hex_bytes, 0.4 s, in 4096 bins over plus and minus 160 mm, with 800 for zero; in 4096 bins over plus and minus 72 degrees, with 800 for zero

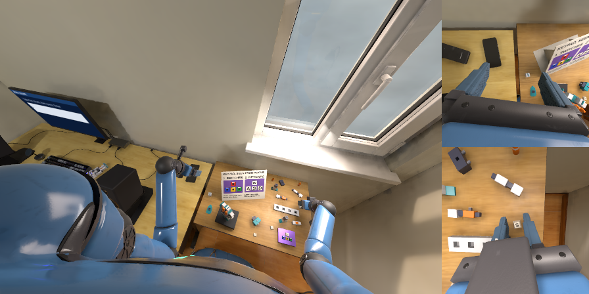R 507 918 328, 5 90 43, 99 0 -11, 30. L -159 672 422, 25 85 46, 88 1 -48, 94. Base. Camera 1711, 0 76 65, 100 0 0

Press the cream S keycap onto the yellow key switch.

7A77F98C380D8007E7ADB800800800800800800000800800800
